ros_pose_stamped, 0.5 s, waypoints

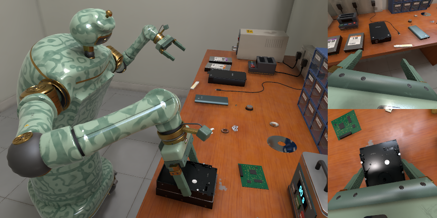R 698 -328 47, 38 -1 -93, -3 -100 0, 101. L 479 504 121, 86 -16 -49, -30 -92 -24, 110. Camera 747 -783 501, -23 84 -49, 96 26 1
right_pose: {position: {x: 0.6976, y: -0.3279, z: 0.0472}, orientation: {x: 0.981, y: -0.014, z: 0.193, w: 0.002}}
right_gripper: {position: 0.1010}
left_pose: {position: {x: 0.4795, y: 0.5044, z: 0.1213}, orientation: {x: -0.841, y: 0.195, z: -0.504, w: 0.023}}
left_gripper: {position: 0.1100}

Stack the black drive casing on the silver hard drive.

right_pose: {position: {x: 0.6978, y: -0.3274, z: 0.0456}, orientation: {x: 0.982, y: -0.014, z: 0.189, w: 0.004}}
right_gripper: {position: 0.1100}
left_pose: {position: {x: 0.4793, y: 0.5045, z: 0.1213}, orientation: {x: -0.841, y: 0.195, z: -0.505, w: 0.023}}
